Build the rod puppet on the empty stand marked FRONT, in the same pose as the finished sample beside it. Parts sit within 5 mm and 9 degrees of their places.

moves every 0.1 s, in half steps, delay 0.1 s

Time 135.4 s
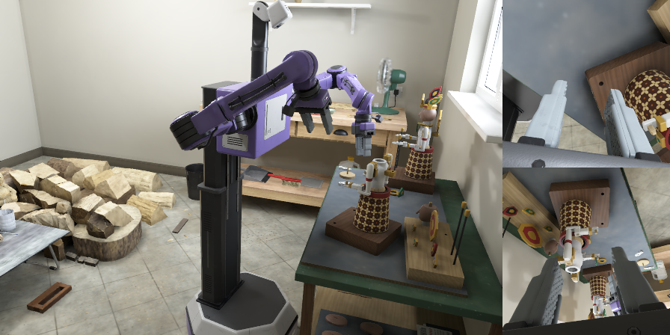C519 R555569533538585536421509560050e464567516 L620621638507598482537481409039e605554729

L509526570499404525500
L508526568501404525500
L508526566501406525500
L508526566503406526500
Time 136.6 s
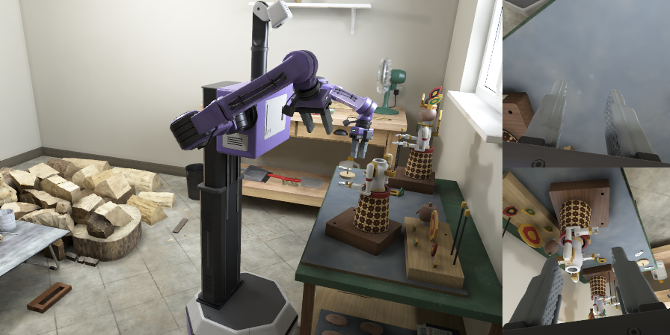C519 R555569533538585536421509560050e464567516 L624635673490598486582516555039e588570752

L509532570515406523500
L508536573517406522500
L509540578518406522500
L508544583518406522500e467526515
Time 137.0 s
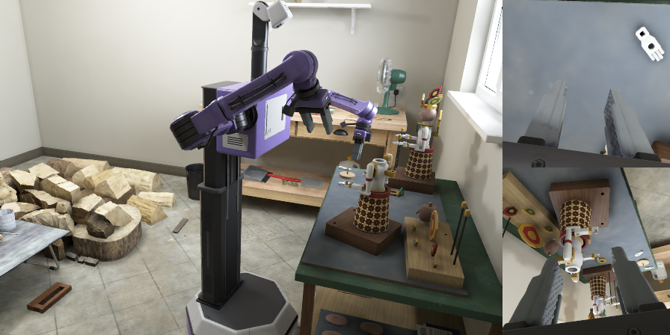C519 R555569533538586536421509560050e464567516 L626641686484598487536518591039e581577756

L508554591520406521500
L507564593520408521500
L503578586519420517500
L498586569516436514500
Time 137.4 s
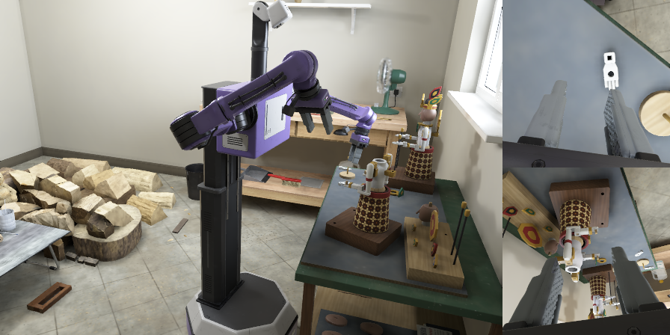C519 R555569534538586536421510560050e464567516 L627650701479597488480508598039e575581759

L493582541510460508500
L490566517
L492540502
L496518499502500499500
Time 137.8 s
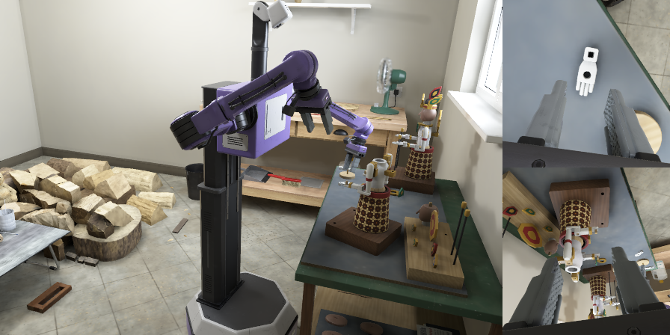C519 R555569534538586536421510560050e464567516 L626664708477597488457500590039e574582760

hold
hold
hold
L493524496
L485550492
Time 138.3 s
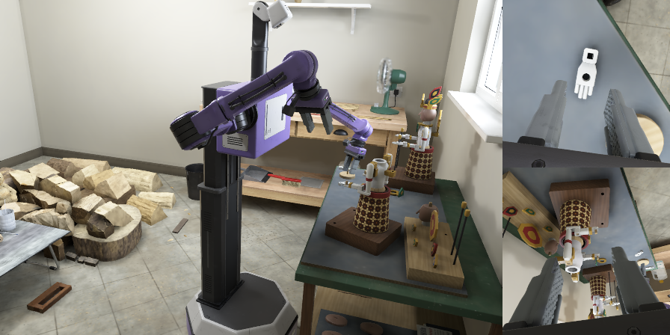C519 R555569534538586536421510560050e464567516 L626665708477597489457500590039e575581759

L481564491
L483562492
L486550495
L491536496
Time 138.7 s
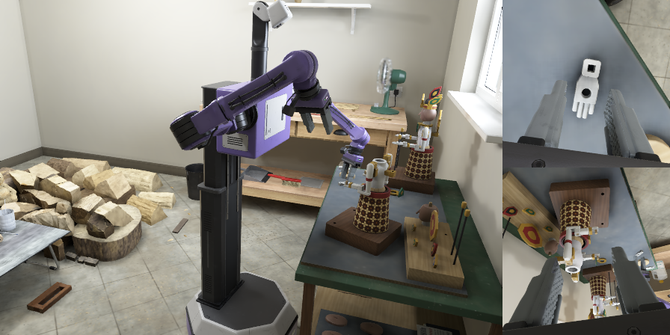C519 R555569534538586536421510560050e464567516 L623676707476597489458499591039e579579758

L496520499
hold
hold
hold
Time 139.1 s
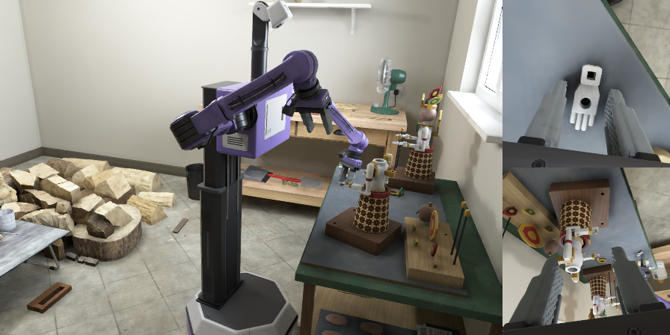C519 R555569534538586536421510560050e464567516 L622679706477597489458500591039e582578756

L500500500498500501461
hold
hold
hold
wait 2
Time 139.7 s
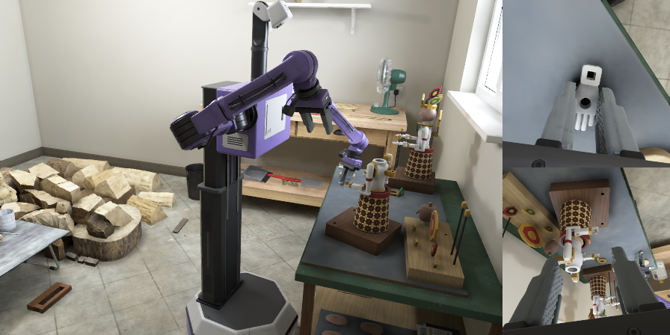C519 R555569534538586536421509560050e464567516 L622679706476597489458500591023e582578756

hold
hold
L497500497
hold
hold
L500500500
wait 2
L499474498
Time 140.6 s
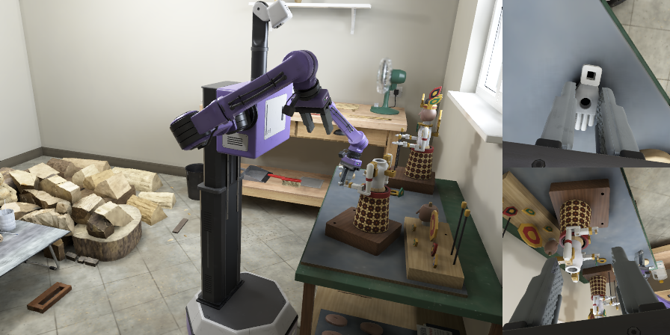C519 R555569534538586536421510560050e464567516 L622679706476596489458500591023e582578756

L498444494499504498500
L488416472496518495500
L474404445491538490500
L461406417486560485500
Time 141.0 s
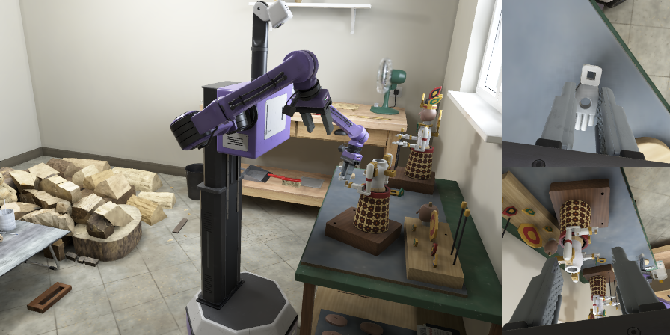C519 R555569534537586536421509560050e464567516 L621672705477597488460502592023e576581759

L453414399483578482500
L454428394482588480500
L455440398484592480500
L459448405483594478500
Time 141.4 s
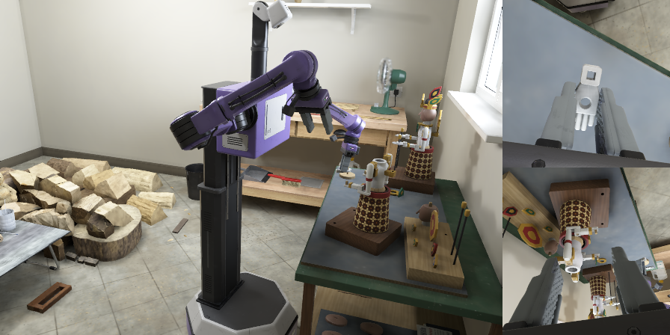C519 R555569533538586536421509560050e464567516 L613655687483598488508513599023e574582760

L461454411483594478500
L463458417485594477500
L464460421487592477500
L467462424489592476500
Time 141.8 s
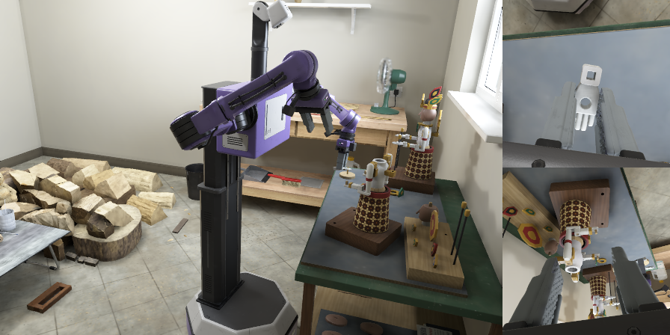C519 R555569534538586536421510560050e464567516 L607647671490599487562516577023e582576756

L469464426492594477500
L469466426494594477500
L470466427494594477500
L470466427496592476500
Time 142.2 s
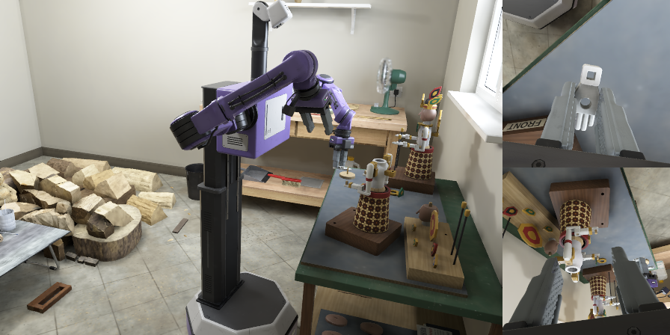C519 R555569534538586536421510560050e464567516 L601641658496599487595508530023e593567748

L470468429496592476500
L470468429497594476500
L470468427499594475500
L470468427501594475500
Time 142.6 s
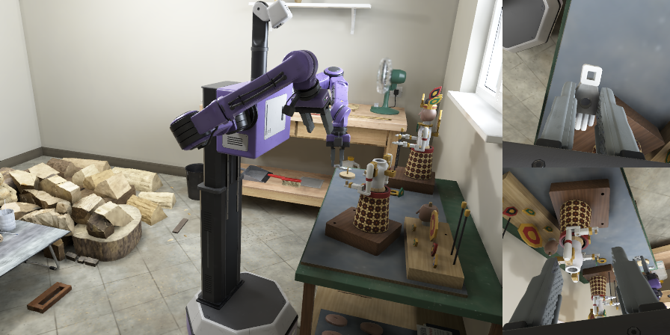C519 R555569534538586536421510560050e464567516 L596635646503599486596493474023e602556735

L470468427503592474500e531458410
L469470426506592476500e529468409
L469468424508592475500e526474406
L470468421508592475500e517470404
